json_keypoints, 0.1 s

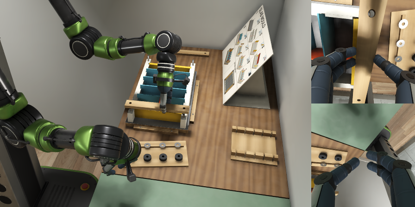R 494 -298 1001, -33 26 -91, -79 -60 12, 12, tips 0 -15 145, 12 14 146, -12 14 147. L 590 38 976, 1 2 -100, 0 -100 -2, 28, tips 0 27 145, 12 -19 146, -12 -19 146. Base. Camera 730 -963 1833, -13 75 -64, 99 17 0
{"right": {"points": [533.8, -328.9, 1109.9, 506.9, -288.0, 999.1, 481.5, -307.3, 1002.8], "thumb": [0.0, -15.2, 145.1], "index": [11.5, 14.1, 146.4], "middle": [-11.5, 14.0, 146.5]}, "left": {"points": [588.9, 35.5, 1095.5, 589.7, 13.6, 975.1, 589.7, 62.0, 976.0], "thumb": [0.0, 26.6, 144.7], "index": [11.5, -18.7, 146.1], "middle": [-11.5, -19.2, 146.4]}, "base": [0.0, 0.0, 0.000]}

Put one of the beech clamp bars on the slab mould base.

{"right": {"points": [533.6, -328.7, 1110.0, 506.8, -287.9, 999.2, 481.4, -307.2, 1002.9], "thumb": [0.0, -14.8, 145.1], "index": [11.5, 13.6, 146.3], "middle": [-11.5, 14.0, 146.4]}, "left": {"points": [590.0, 36.8, 1095.1, 589.5, 22.1, 974.8, 589.4, 55.8, 975.4], "thumb": [0.0, 10.1, 139.7], "index": [11.5, -5.9, 141.3], "middle": [-11.5, -5.2, 141.4]}, "base": [0.1, 0.0, 0.000]}
